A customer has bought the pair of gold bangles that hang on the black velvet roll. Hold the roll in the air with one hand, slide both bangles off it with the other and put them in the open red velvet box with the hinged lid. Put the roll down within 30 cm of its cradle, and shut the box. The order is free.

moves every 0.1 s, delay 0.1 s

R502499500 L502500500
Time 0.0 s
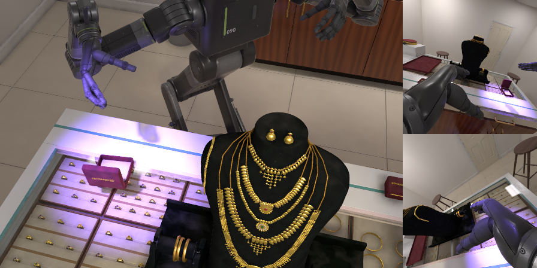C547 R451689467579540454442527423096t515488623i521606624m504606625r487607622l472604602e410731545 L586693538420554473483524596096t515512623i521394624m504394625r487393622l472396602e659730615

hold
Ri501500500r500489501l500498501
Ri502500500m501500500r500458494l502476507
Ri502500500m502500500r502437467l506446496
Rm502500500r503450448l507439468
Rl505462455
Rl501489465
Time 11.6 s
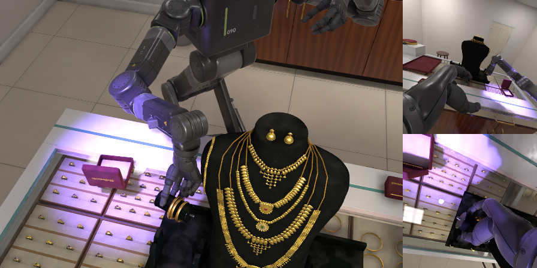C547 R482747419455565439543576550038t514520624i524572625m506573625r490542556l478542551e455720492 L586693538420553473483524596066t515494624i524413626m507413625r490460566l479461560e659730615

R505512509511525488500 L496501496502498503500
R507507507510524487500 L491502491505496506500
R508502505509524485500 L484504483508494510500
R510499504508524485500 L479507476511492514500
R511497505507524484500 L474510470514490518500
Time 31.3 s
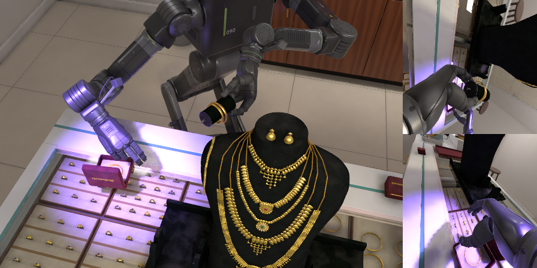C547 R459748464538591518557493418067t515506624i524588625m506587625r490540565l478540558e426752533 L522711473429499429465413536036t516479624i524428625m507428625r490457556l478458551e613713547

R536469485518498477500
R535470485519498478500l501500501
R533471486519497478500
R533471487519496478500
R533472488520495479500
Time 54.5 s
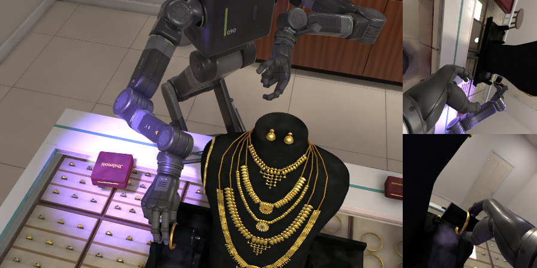C547 R482742391500586448467451419037t516522624i524573625m507573625r490543556l478542551e453741501 L549712494429499429465413536064t515493624i523414626m506413625r490460566l479461560e640712566

hold
hold
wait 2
R500497502 L501499501
hold
hold
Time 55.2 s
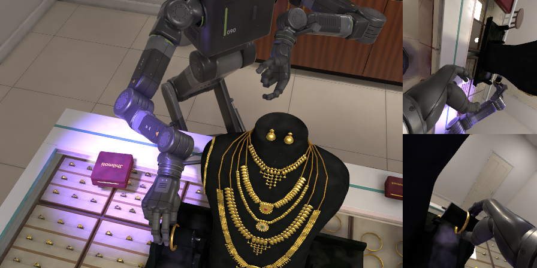C547 R482742391500586448467451419037t516522624i524573625m507573625r490543556l478542551e453741501 L549712494429499429465413536064t515493624i523414626m506413625r490460566l479461560e640712566

R500498502
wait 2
R500504502499499500500
R500509502
R499513501500498499500
R499511501 L500499501
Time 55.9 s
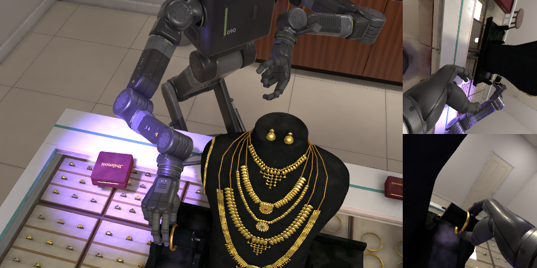C547 R482745391501585448468450419037t516522624i524573625m507573625r490543556l478542551e452743502 L549712494429499429465413536064t515493624i523414626m506413625r490460566l479461560e640712566

R498508501500499502500
R499504502501500505500
R501503502502500509500
R503504501503500511500
R503508501502500509500
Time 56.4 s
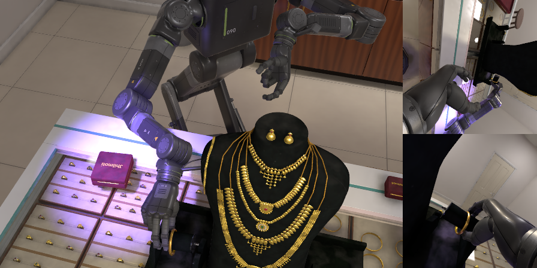C547 R481749391495586450473450418037t516522624i524573625m507573624r490543556l478542551e453743502 L549713494429499429465413536064t515493624i523414626m506413625r490460566l479461560e640713566

R502509502501500505500
R502510503
R501508504
R501507503
R501506502t502530491m499485496
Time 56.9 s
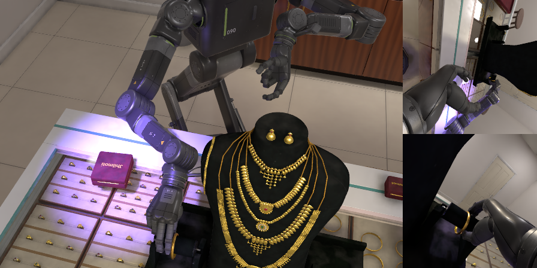C547 R482754392489587451476450417037t516522624i524573625m507573625r490543556l478542551e454744502 L549713494429499429465413536064t515493624i523414626m506413625r490460566l479461560e640713566

hold
hold
hold
Rt501523494i498488498m500489497
R500499502t500508498i499496499m500496499
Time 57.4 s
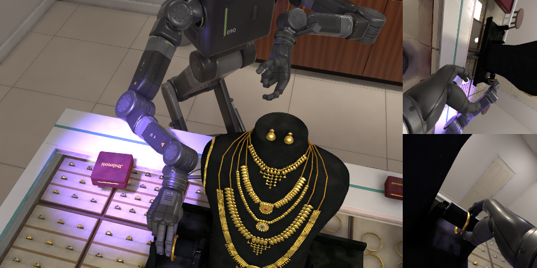C547 R482756392489587451476450417037t516522624i524573625m507573625r490543556l478542551e454745503 L549713494429499429465413536064t515493624i523414626m506413625r490460566l479461560e640713566

Rt500499500i500501500m500501500
Rt500499500
Rt500498500i500501500m500501500
Rt500498500i500502500m500502500
Rt500493500i500505500m500505500r500499501l500499501
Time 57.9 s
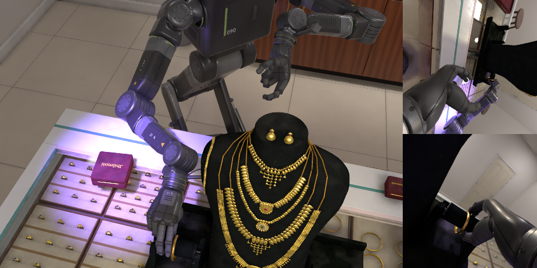C547 R482756392489587451476450417042t516519624i524576625m507576625r490543556l478542551e454745503 L549713494429499429465413536064t515493624i523414626m506413625r490460566l479461560e640713566

Rt500489500i500511500m500511500r500499502l500500503
Rt500489500i500511500m500511500r500498506l500499504
Rt499493500i500506500m499506500r500499504l501497504
Rr500497504l501498505
Rr500498503
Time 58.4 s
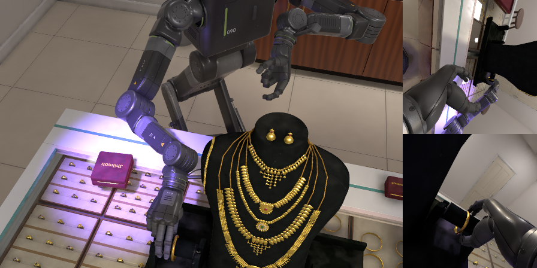C547 R482756392489587451476450417066t515507624i524587625m506587625r490541561l478539556e454745503 L549713494429499429465413536064t515493624i523414626m506413625r490460566l479461560e640713566

R501497502r500499503
R501492504l500500502
R501486508r500500502
R501477513r500501502
R501472519t500498500i500502500m500502500e488492501
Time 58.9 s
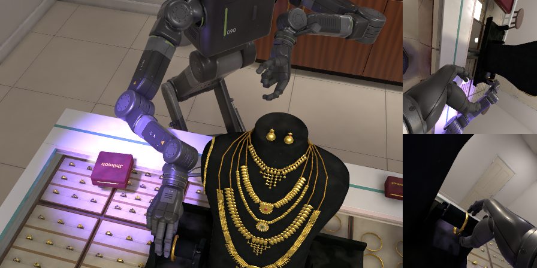C547 R482753394489587451476450417066t515506624i524587625m506587625r490539565l478539560e452744503 L549713494429499429465413536064t515493624i523414626m506413625r490460566l479461560e640713566

R502467526t500492500i500508500m500508500e484491502
R503467533t500487500i500513500m500513500
R504467540t500486500i500513500m500514500
R504467546
R505469548i500504500
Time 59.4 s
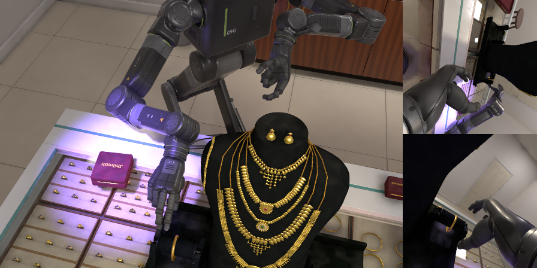C547 R484737408489586451476450417095t515492624i524602625m506602625r490540566l478539560e444741505 L549712494429499429465413536064t515493624i523414626m506413625r490460566l479461560e640713566

R505470547
R504473541m500501500
R503477534
R502484525
R502489517
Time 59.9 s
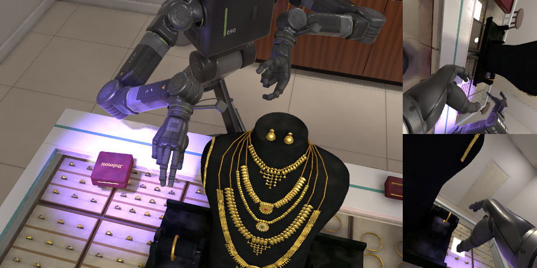C547 R486725428489586451476450417096t515490623i524603625m506604625r490540566l478539560e440738507 L549712494429499429465413536064t515493624i523414626m506413625r490460566l479461560e640713566

R501494509e497495500
R501496504
hold
hold
hold
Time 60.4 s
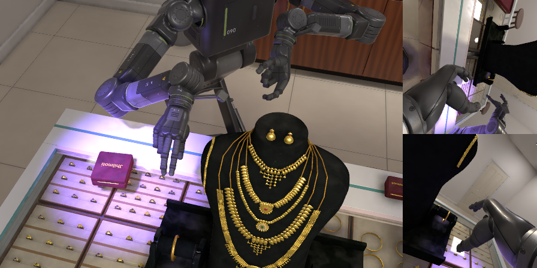C547 R486723431489587451476450417096t515490623i524603625m506604625r490540566l478539560e439737507 L549713494429499429465413536064t515493624i523414626m506413625r490460566l479461560e640713566

hold
hold
hold
hold
hold
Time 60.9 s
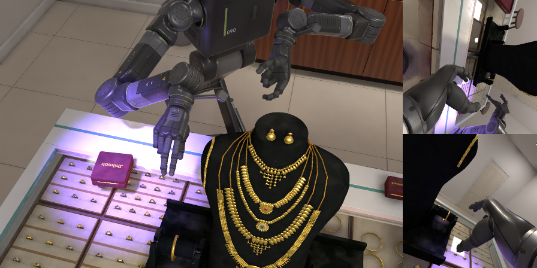C547 R486723431489587451476450417096t515490623i524603625m506604625r490540566l478539560e439737507 L549713494429499429465413536064t515493624i523414626m506413625r490460566l479461560e640713566

hold
hold
hold
hold
hold
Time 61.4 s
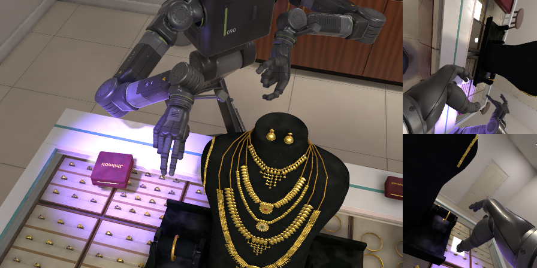C547 R486723431489587451476450417096t515490623i524603625m506604625r490540566l478539560e439737507 L549713494429499429465413536064t515493624i523414626m506413625r490460566l479461560e640713566

done
